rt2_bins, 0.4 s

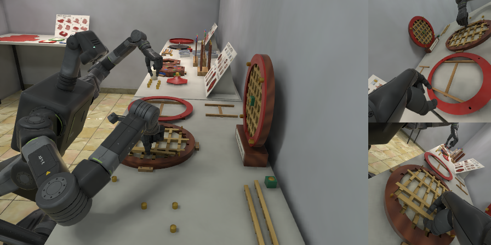R 459 -130 41, 3 6 -100, 2 100 6, 1, tips 16 35 124, 16 57 125, 7 45 63, -10 43 56, -21 40 52. L 399 474 154, 13 -11 -99, -76 63 -17, 15, tips 15 -26 124, 15 -69 125, 6 -43 74, -10 -40 66, -22 -39 59. Base. Camera 593 -975 547, -1 91 -42, 100 3 4

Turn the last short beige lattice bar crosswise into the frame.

0 128 128 122 129 120 129 255 128 128 128 128 128 128 128 128 128 128 128 128 128 128 128 128 128 128 128 128 128 214 128 128 128 128 128 128 128 128 128 128 128 128 128 128 128 128 128 128
